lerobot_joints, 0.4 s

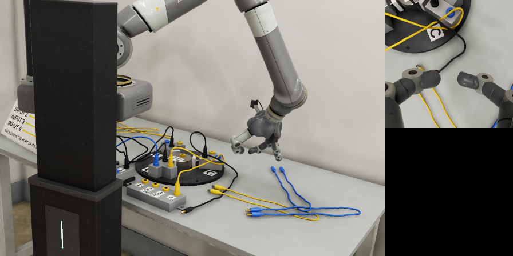R joints 53 50 -13 105 23 68 -75, 356 -336 124, 22 49 -84, 78 -60 -15, 23, tips 0 -24 158, 30 125 157, 0 22 160, -30 122 159. Torso joints 881. Base. Camera -1023 -729 636, 88 38 -30, 41 -91 6
{"j1.pos": 53.0, "j2.pos": 49.8, "j3.pos": -13.0, "j4.pos": 104.6, "j5.pos": 23.4, "j6.pos": 67.8, "j7.pos": -74.7, "grip.pos": 15, "thumb_x.pos": 0.0, "thumb_y.pos": -24.0, "thumb_z.pos": 158.2, "index_x.pos": 30.3, "index_y.pos": 124.8, "index_z.pos": 157.0, "middle_x.pos": 0.0, "middle_y.pos": 22.0, "middle_z.pos": 160.0, "ring_x.pos": -30.3, "ring_y.pos": 122.5, "ring_z.pos": 159.0, "t1.pos": 881.0, "forward.pos": 0.0, "left.pos": 0.0, "turn_left.pos": 0.0}

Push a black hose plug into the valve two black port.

{"j1.pos": 48.5, "j2.pos": 40.5, "j3.pos": -23.4, "j4.pos": 119.9, "j5.pos": 32.9, "j6.pos": 52.3, "j7.pos": -59.2, "grip.pos": 15, "thumb_x.pos": 0.0, "thumb_y.pos": -24.7, "thumb_z.pos": 158.2, "index_x.pos": 30.3, "index_y.pos": 124.2, "index_z.pos": 157.5, "middle_x.pos": 0.0, "middle_y.pos": 22.2, "middle_z.pos": 160.0, "ring_x.pos": -30.3, "ring_y.pos": 125.7, "ring_z.pos": 155.8, "t1.pos": 880.9, "forward.pos": 0.0, "left.pos": 0.0, "turn_left.pos": 0.0}
